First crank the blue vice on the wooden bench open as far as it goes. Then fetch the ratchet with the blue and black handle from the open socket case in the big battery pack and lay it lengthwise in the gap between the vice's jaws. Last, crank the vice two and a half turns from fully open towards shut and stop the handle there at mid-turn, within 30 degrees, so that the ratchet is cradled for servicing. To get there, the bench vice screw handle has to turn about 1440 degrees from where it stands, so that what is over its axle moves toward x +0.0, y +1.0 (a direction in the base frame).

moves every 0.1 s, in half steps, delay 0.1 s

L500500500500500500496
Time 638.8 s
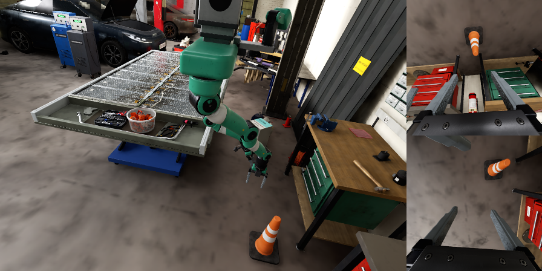C534 R601737472501600500592499461080e564629457 L610736515547588491520500598080e526659532

R507504493499496497500 L499498504498500499500
R519510479503488492500 L502494511497498498489
R530516467503482488500 L501490520495496494500
R535518459503478485500e477542460 L504486527493496493492
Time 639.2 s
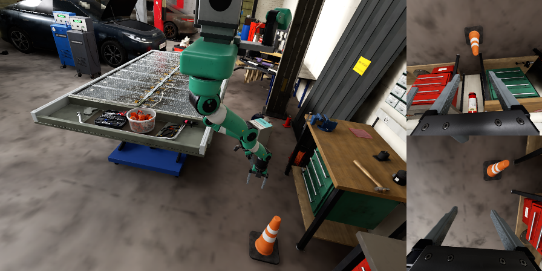C534 R604738470504600501594497466080e564630455 L610735517548587490519501598069e525659532

R537518453501476484500e470546458 L502484533492494490500
R537518445501474481500e466548455 L503480538493492488493
R539514435499470477500e454554450 L503476541495492487500
R537512424495468475500e442560446 L502474543495492487492
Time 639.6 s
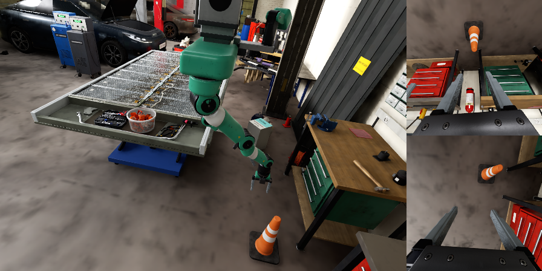C534 R610741461514599504597487480080e558638448 L611732523554584488515505599054e521658532

R531506415492464473500e433560445 L502472543493490486500
R528500410490464472500e431556448 L502472543496490485494
R520494407486464471500 L502472543496490485500
R514488405483464472500 L501470544498490484493
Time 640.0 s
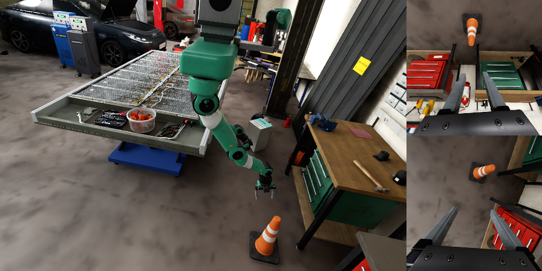C534 R615741445530595503595470504080e548648439 L611727531562578488510507599034e517658531

R505482404479466471500 L500470543498490484500
R496474406476466471500 L500470543501488484494
R490468408472468474500 L498470542501488484500
R484460409471470475500 L498468542501488484494
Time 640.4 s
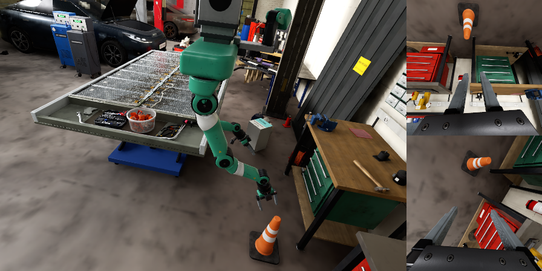C534 R614737429544590498586458527080e534654433 L611722538569572492505506600021e513657528

R478454412469472479500 L495470543502488487500
R471450415466472479500 L495468543503488485494
R466446419463474480500 L495470543505488486500
R462440421462474481500 L493470542505488486495
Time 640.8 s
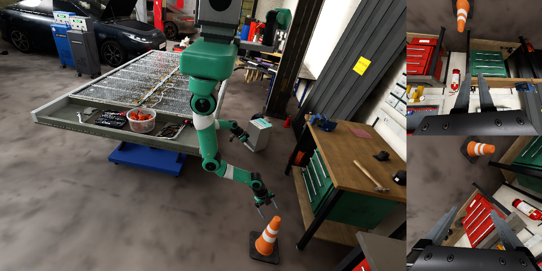C534 R610728415556582489575455549080e520658432 L610717545575566498499505600010e510656525

R455434424460476485500 L493470542505488486500
R452430429459478486500 L491468542505488486500
R447426432457480488500 L489470541506488487500
R445422438456482490500 L490470539505488489496
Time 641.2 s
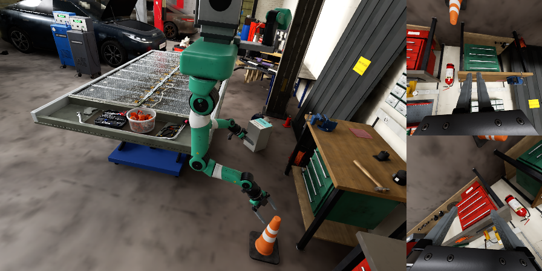C534 R601717403564574479564463567080e507659435 L609711552580560505492503600003e509656521

R443418442455484491500 L491474535505488489500
R440414447454484493500 L491476530504490491495
R437410450453486495500 L492480526505492493500
R435408453451488498500 L493484522503494495500
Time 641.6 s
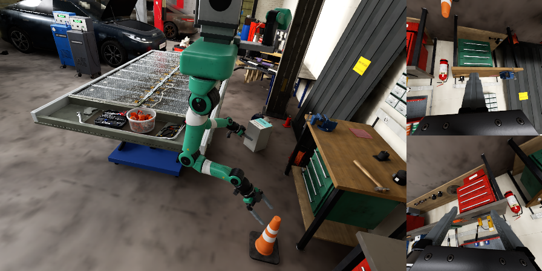C534 R591702394569564467556481581080e495657440 L607708557582556511487501599000e508655519

R439412461454490500500 L494490513502496497500
R447422468461492500500
R461442479473494501500 L499498502501498498500
hold
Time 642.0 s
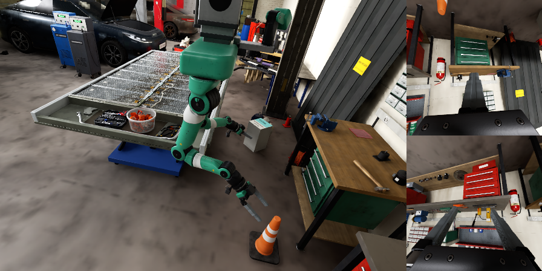C534 R583690390571557458552498585080e487655447 L607707558583554512485500599000e507655518

R492488494493500500500
hold
hold
hold
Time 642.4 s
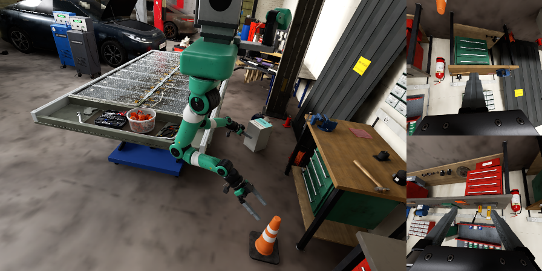C534 R582689389571556457552500585080e486654448 L607707558583554513485500599000e507654518

L500502500
R500512500e500510500 L500512500e502510501
R500528500e500528500 L500528500e502528501
R500548500e500544500 L500546500e502544501
R500560500e500552500 L500560500e503554502
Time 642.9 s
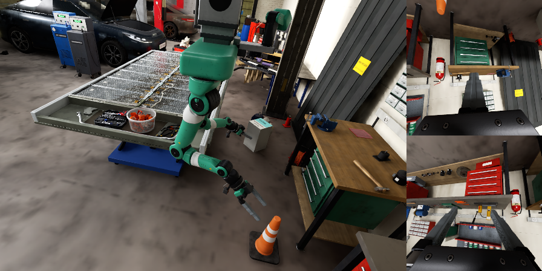C534 R582693389571556457552500585080e486658448 L607711558583554513485500599000e507658518

R500562500e500554500 L500564500e503556502
R500560500e500554500 L500562500e502556501
R500554500e500554500 L500554500e500554500
R500542500e500554500 L500542500e497552498
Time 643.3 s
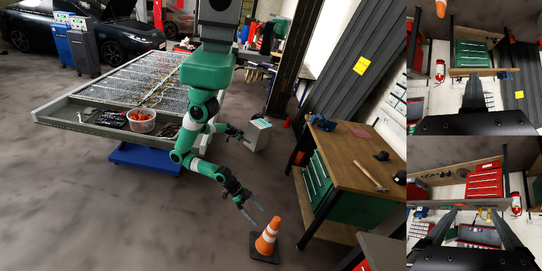C534 R582703389571556457552500585080e486667448 L607721558583554513485500599000e508667518

R500524500e500538500 Le497536498
hold
hold
hold
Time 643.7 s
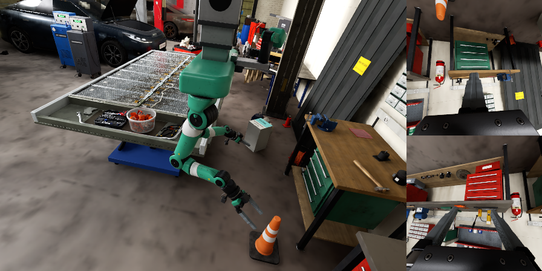C534 R582706389571556457552500585080e486672448 L607724558583554513485500599000e507672518

hold
B502503500
B505507500
B509511500
B513516500
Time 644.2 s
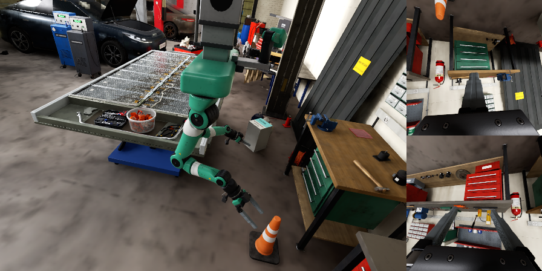C534 R584706391571556457552500585080e489671450 L609724560583554513485500599000e509672520

B516521500
B520526500
B523529500
B526533500
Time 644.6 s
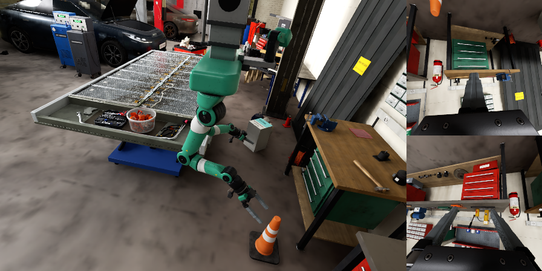C534 R594706399571556457552500585080e498671458 L619724568583554513485500599000e519672528

B529537500
B532541500
B535545500
B537548500
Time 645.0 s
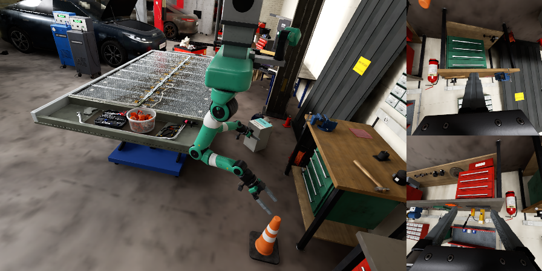C534 R612706415571556457552500585080e514671471 L637724584583554513485500599000e535672542

B539551500
B541553500
B543555500
B545557500
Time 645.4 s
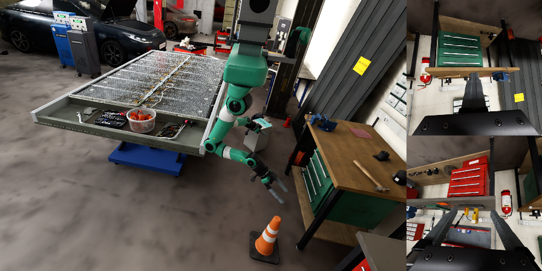C534 R631706431571556457552500585080e535671489 L656724600583554513485500599000e556672560

B546559499
B547560499
B547561500
B548562500
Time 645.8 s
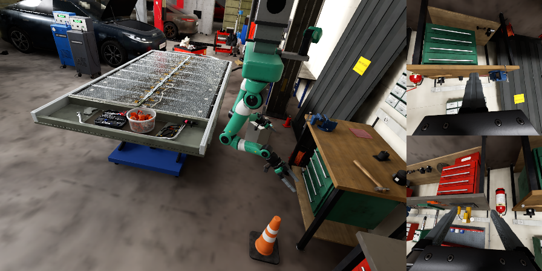C534 R658706454571556457552500585080e559671510 L683724623583554513485500599000e580672580

B548562500
B548561500
B547561500
B547560500
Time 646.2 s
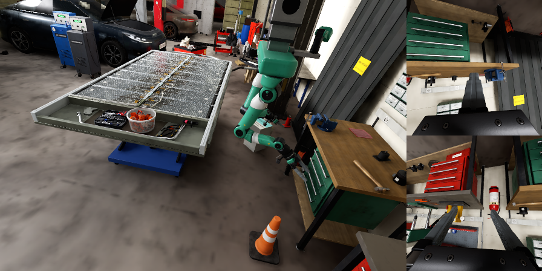C534 R679706472571556457552500585080e583671531 L704724641583554513485500599000e604672601

B546559500
B544557500
B543555500
B541553500
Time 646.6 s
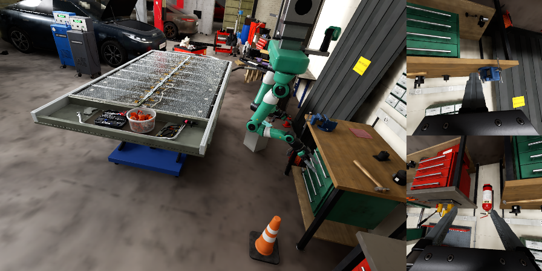C534 R705706494571556457552500585080e606671551 L730724663583554513485500599000e627672621

L500500500 B539550500
B537547500
B534544500
B532541500
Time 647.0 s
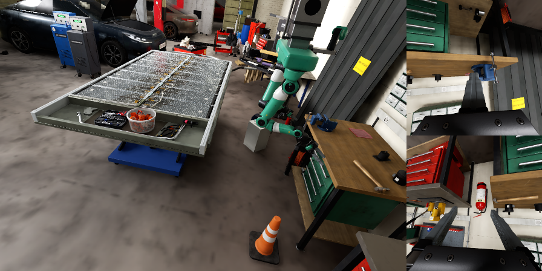C534 R723706510571556457552500585080e625671567 L748724679583554513485500599000e646672637

B529537500
B526533500
B522529500
B519525500
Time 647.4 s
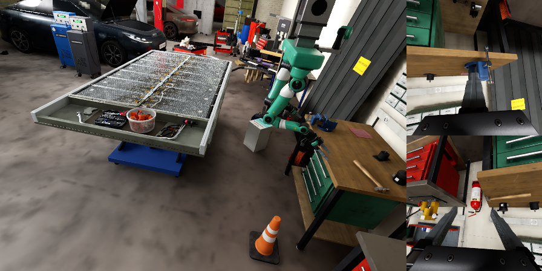C534 R735706520571556457552500585080e639671579 L760724689583554513485500599000e660672649

B516520500
B513515500
B509511500
B505507500
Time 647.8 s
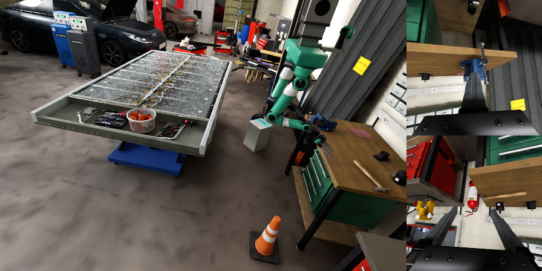C534 R742706526571556457552500585080e646671584 L767724695583554513485500599000e667672654

hold
hold
hold
hold
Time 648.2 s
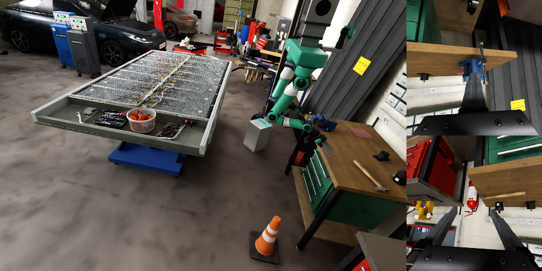C534 R742706526571556457552500585080e646671585 L767724695583554513485500599000e667672655

L525510505497512501500
L552520509494522501500
L586530515493532500500
L604536518493534500500
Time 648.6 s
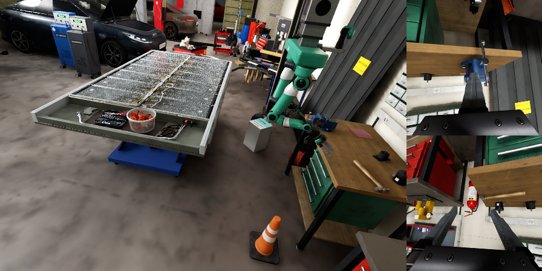C534 R742706526571556457552500585080e646671585 L774727696584555503495502600000e676674660

L611532529498522496500
L605524548503506495500
L580516578511490495500
L552520605514480497500
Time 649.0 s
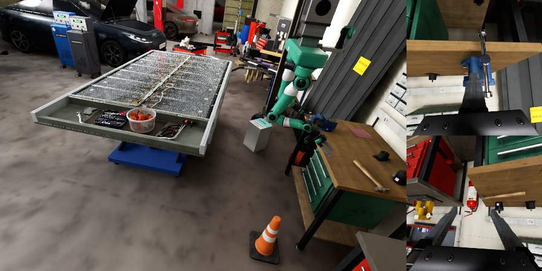C534 R742706526571556457552500585080e646671585 L791731703585552497503502600000e693676673

L528550611515478506500
L517584596513480513500
L502610547507490522500
L488620497499498526500
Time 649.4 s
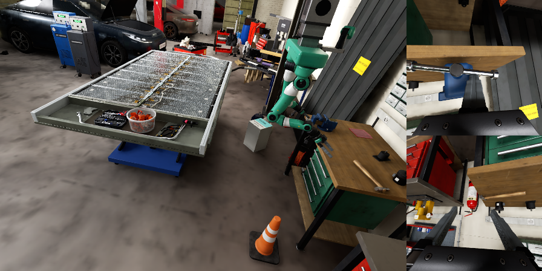C534 R742706526571556457552500585080e646671585 L796742718583556509493495600000e705673682

L474604439490510525500
L466574397486518520500
L467518378483522508500
L470470366482524498500
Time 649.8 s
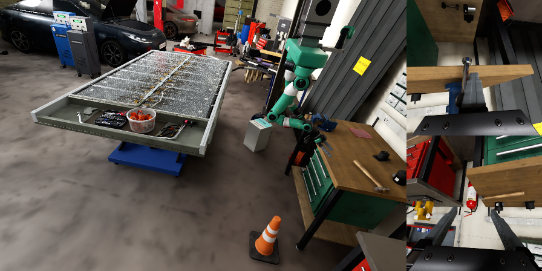C534 R742706527571556457552500585080e646671585 L792754708577564499500500600000e708672683

L479420406487516487500
L494384459495506479500
L505382521501494477500
L518398570509486477500
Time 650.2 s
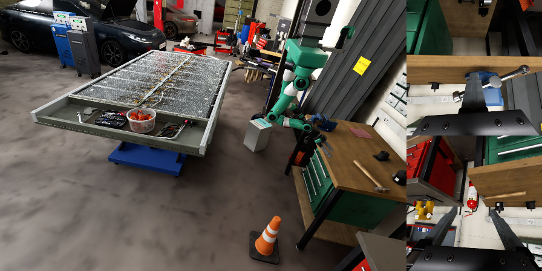C534 R742706526571556457552500585080e646671585 L790737698582556493505505600000e694676673

L525442609515478486500
L525494626518476495500
L518550612517478507500
L510594582511484515500
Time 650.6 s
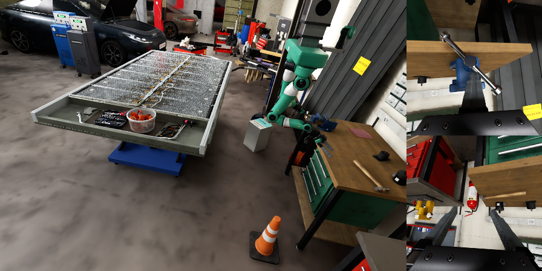C534 R742706526571556457552500585080e646671585 L794735714585553506495497600000e699675678

L493618522503496524500
L479622467494506527500
L471590415487516523500
L465548381483522515500
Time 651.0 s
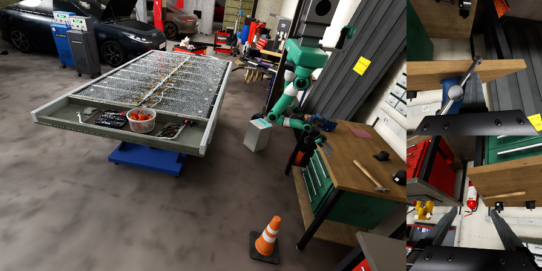C534 R742707528571556457552500585080e646671585 L792753713577563504497498600000e709671685

L469490368482524502500
L474438378484520492500
L488396439492510480500
L501376496500500476500
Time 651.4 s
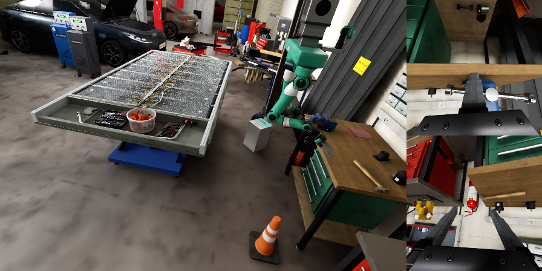C534 R742706526571556457552500585080e646671585 L789746697579561491507506600000e697675675

L513392555509488477500
L523422598514480480500
L524478621516476491500
L522532621515476503500
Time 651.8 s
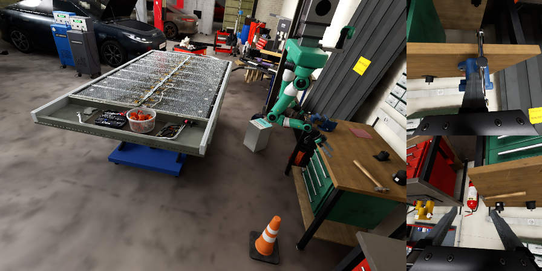C534 R742706526571556457552500585080e646671585 L792733710585552503497499600000e694676674

L513582591511482515500
L502616547507490522500
L485620483499502526500
L472606430490512525500
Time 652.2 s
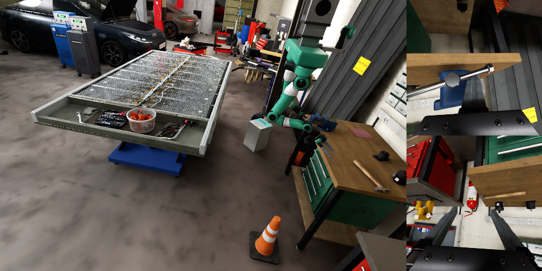C534 R742706527571556457552500585080e646671585 L793747718580559509493495600000e706672684

L466562390485520519500
L463514366480526508500
L471456369482522495500
L483408411490514483500
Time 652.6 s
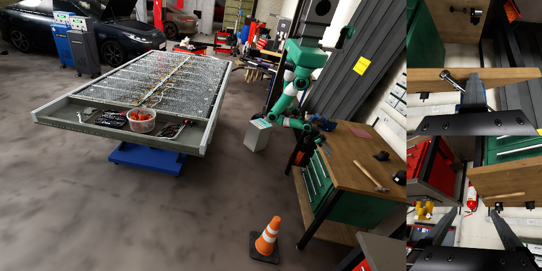C534 R742706526571556457552500585080e646671585 L788752701577564494504504600000e701674678

L499382480499504477500
L509382533505494475500
L520412584512484479500
L527454617516478487500
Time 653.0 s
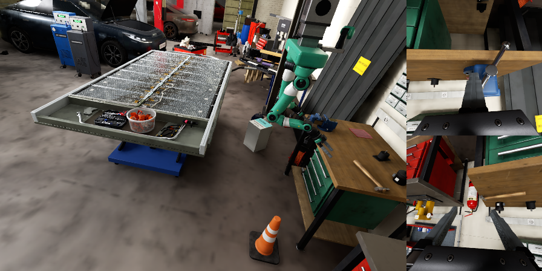C534 R742706526571556457552500585080e646671585 L789733704585553497502502600000e692676672

L524516621516476498500
L519566607515478510500
L503606560508488520500
L490624508501498527500
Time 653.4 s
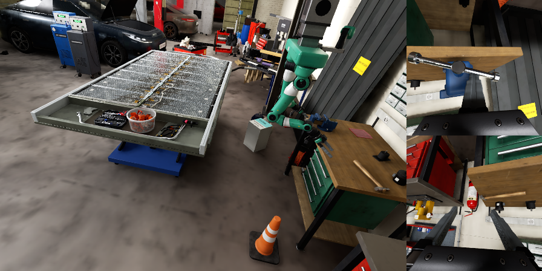C534 R742706526571556457552500585080e646671585 L792741719583555509492495600000e701674680

L476610447492510526500
L468582401485518521500
L465528377482522509500
L468478359481524499500
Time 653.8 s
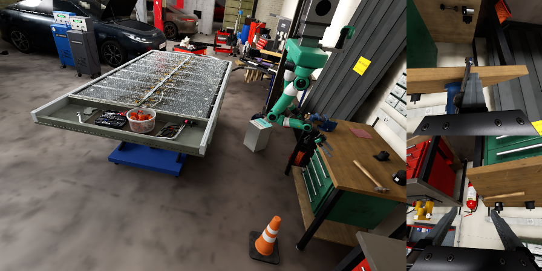C534 R742707528571556457552500585080e646671585 L789754710577564500500500600000e705673682

L478424393486518488500
L492386451495508479500
L503384502501498477500
L510404536505492479500
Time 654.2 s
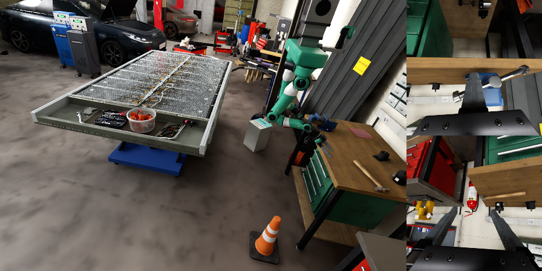C534 R742706526571556457552500585080e646671585 L786740697581558492507505600000e691676672

L512436540506492485500
L509466530
hold
hold
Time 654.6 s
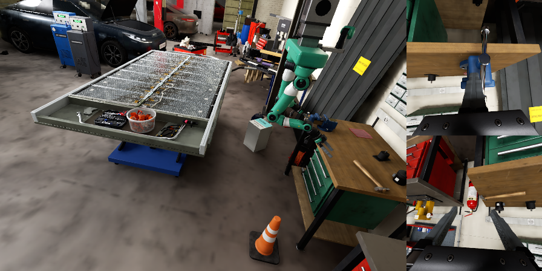C534 R742706526571556457552500585080e646671585 L787732702585553496504502600000e690676671

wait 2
L501498506
L500496510500498500500
L503496514501498498500
L503494514
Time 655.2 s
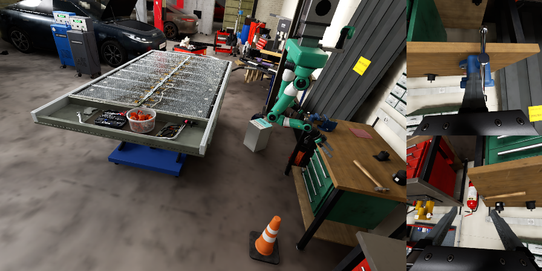C534 R742706526571556457552500585080e646671585 L788731703585552496503502600000e690676671

L503494514501498498500
L503494514501496498500
L503494517503496499500
L504494519504496498500
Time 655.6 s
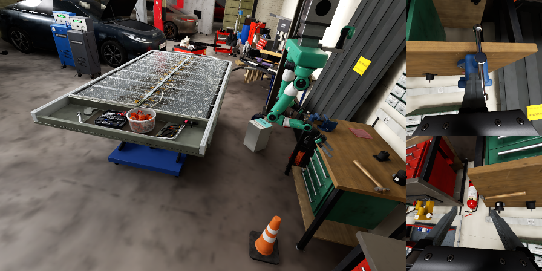C534 R742706526571556457552500585080e646671585 L788731704585552498502502600000e691676671

L506494523504496498500
L501498503500500500500
L502496501500500500500
hold
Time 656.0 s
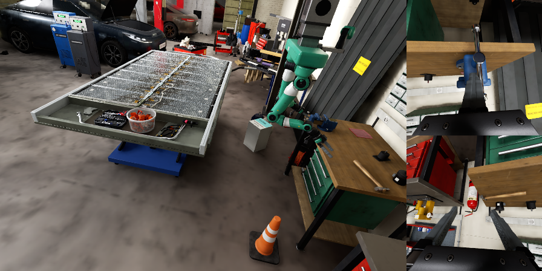C534 R742706526571556457552500585080e646671585 L788731705586552498501501600000e691676671

hold
L501496506
hold
L488488499
L462472484500502500500
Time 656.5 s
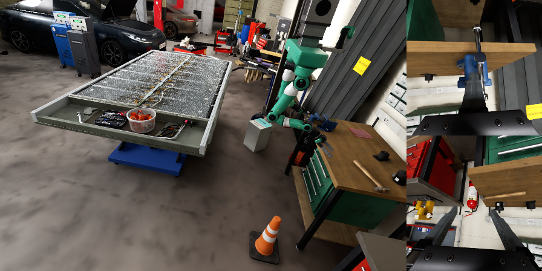C534 R742706526571556457552500585080e646671585 L788731704585552498502501600000e690676671

L440462457499506502500
L433470413497514505500
L448482377496520509510
L459490361498522511500
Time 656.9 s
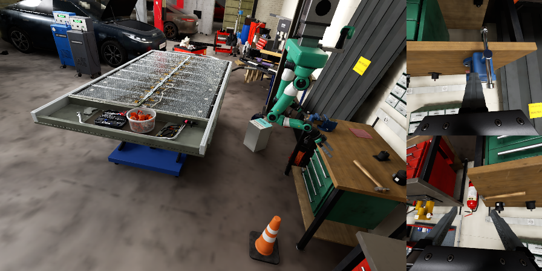C534 R742706526571556457552500585080e646671585 L778726693584554493507502600000e680675663

L464494357498524511518
L460494356499526509500
L456490359500528507507
L448484360501528506500
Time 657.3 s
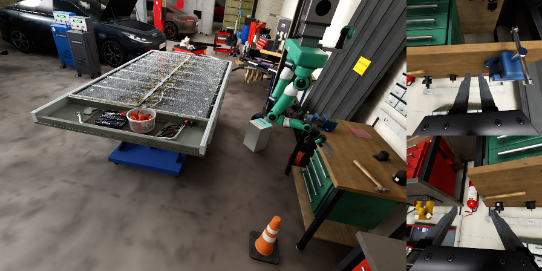C534 R742706526571556457552500585080e646671585 L771724667578559480522503597025e668673662

L439478366502528504506
L430470372502530501500
L424462378500532500505
L416454385499534497500
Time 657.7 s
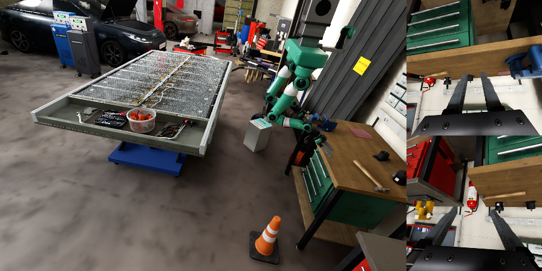C534 R742706526571556457552500585080e646671585 L761720649574560470536502593036e656669671

L412446392497536493504
L408440404496536492500
L420444422496532492500
L447462450496522495500
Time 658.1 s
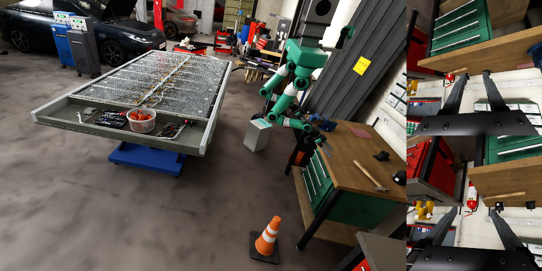C534 R742706526571556457552500585080e646671585 L747711633569558456553501585040e652664690

hold
L492494490
hold
hold
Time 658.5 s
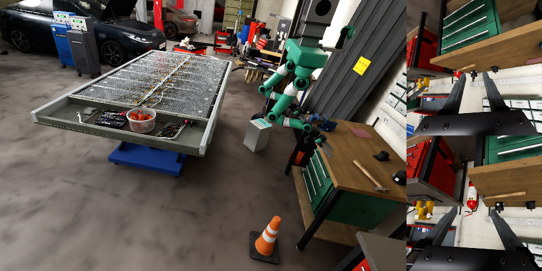C534 R742706526571556457552500585080e646671585 L744708630567556452557502582040e653663694

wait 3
B496499500
B491497500
B486496500
B481494500
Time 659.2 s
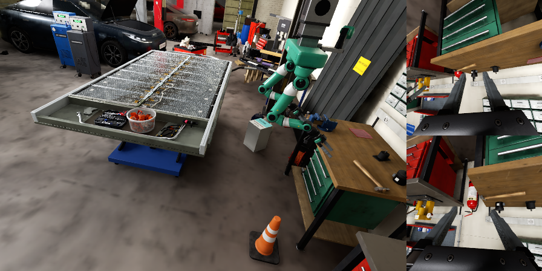C534 R740706526571556457552500585080e643671585 L741708630567556452557502582040e650663694

B476493501
B471492501
B466490501
B462489500
